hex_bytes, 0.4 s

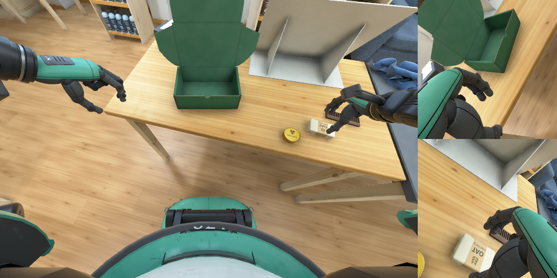R 400 381 260, 0 100 0, 37 0 93, 73, tips 15 3 125, 24 90 126, 6 90 125, -10 40 67, -21 39 59. L -263 287 249, 0 100 1, -71 1 -71, 47, tips 14 -16 124, 24 -78 125, 7 -77 125, -10 -40 66, -21 -39 59. Base. Head 0 50. Camera 456, 0 90 44, 100 0 0

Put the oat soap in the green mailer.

7C97F78338008008003E58008008008008008008008008008008008008008008007FF7FF7FB800800800839800800800800800800800800800800800800800800800800800800800800
